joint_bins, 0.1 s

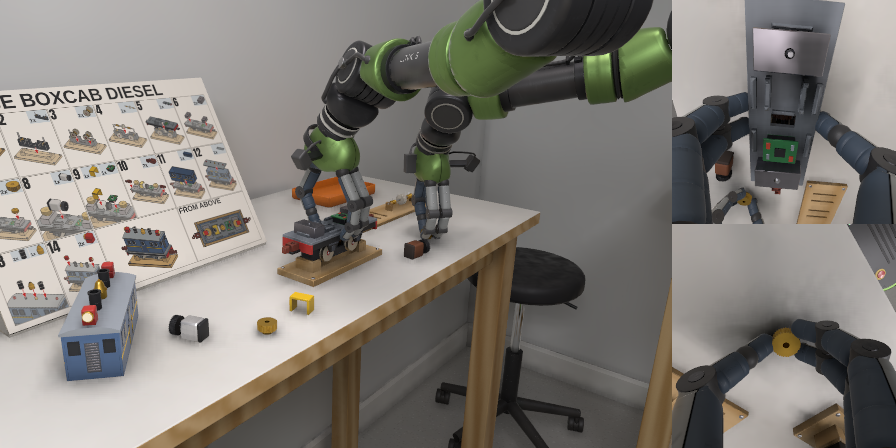R joints -10 2 75 -34 -55 -118, 498 -194 19, -4 3 -100, -78 62 5, 14, tips 0 -16 144, 12 15 145, -12 15 146. L joints -28 14 67 -21 -47 -144, 555 5 64, -3 0 -100, 100 -3 -3, 49, tips 0 33 145, 12 -34 147, -12 -34 146. Torso joints 843. Base. Camera 26 689 351, 58 -76 -31, -79 -61 2

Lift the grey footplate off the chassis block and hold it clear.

128 128 128 128 128 128 0 128 128 128 128 128 128 128 128 128 128 128 128 128 128 128 70 128 128 128 128 128 128 128 128 128 128 128 128 128
